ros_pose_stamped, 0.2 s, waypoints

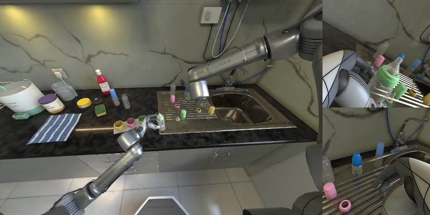R 660 -187 1022, 35 29 -89, 64 -77 0, 58, tips 12 14 134, 26 88 135, 7 87 135, -11 43 71. L 550 -15 937, 20 -92 -35, -98 -21 -3, 31, tips 15 -26 133, 26 -72 135, 7 -75 135, -11 -75 131. Camera 136 -3 1470, 71 -2 -70, -3 -100 0
right_pose: {position: {x: 0.6596, y: -0.1870, z: 1.0224}, orientation: {x: -0.914, y: -0.330, z: -0.221, w: 0.078}}
right_gripper: {position: 0.0577}
right_thumb: {thumb_x: 0.0125, thumb_y: 0.0136, thumb_z: 0.1341}
right_index: {index_x: 0.0260, index_y: 0.0876, index_z: 0.1352}
right_middle: {middle_x: 0.0069, middle_y: 0.0873, middle_z: 0.1351}
right_ring: {ring_x: -0.0108, ring_y: 0.0432, ring_z: 0.0710}
left_pose: {position: {x: 0.5499, y: -0.0154, z: 0.9368}, orientation: {x: 0.632, y: -0.524, z: 0.451, w: 0.351}}
left_gripper: {position: 0.0311}
left_thumb: {thumb_x: 0.0146, thumb_y: -0.0260, thumb_z: 0.1331}
left_index: {index_x: 0.0258, index_y: -0.0718, index_z: 0.1348}
left_middle: {middle_x: 0.0070, middle_y: -0.0748, middle_z: 0.1350}
left_ring: {ring_x: -0.0111, ring_y: -0.0749, ring_z: 0.1310}

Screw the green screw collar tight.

right_pose: {position: {x: 0.6670, y: -0.1957, z: 0.9860}, orientation: {x: -0.818, y: -0.511, z: -0.226, w: 0.138}}
right_gripper: {position: 0.0578}
right_thumb: {thumb_x: 0.0121, thumb_y: 0.0137, thumb_z: 0.1341}
right_index: {index_x: 0.0263, index_y: 0.0877, index_z: 0.1352}
right_middle: {middle_x: 0.0069, middle_y: 0.0881, middle_z: 0.1351}
right_ring: {ring_x: -0.0109, ring_y: 0.0434, ring_z: 0.0699}
left_pose: {position: {x: 0.5499, y: -0.0142, z: 0.9337}, orientation: {x: 0.633, y: -0.523, z: 0.450, w: 0.351}}
left_gripper: {position: 0.0165}
left_thumb: {thumb_x: 0.0086, thumb_y: -0.0650, thumb_z: 0.1181}
left_index: {index_x: 0.0233, index_y: -0.0530, index_z: 0.1283}
left_middle: {middle_x: 0.0061, middle_y: -0.0623, middle_z: 0.1302}
left_ring: {ring_x: -0.0105, ring_y: -0.0684, ring_z: 0.1294}
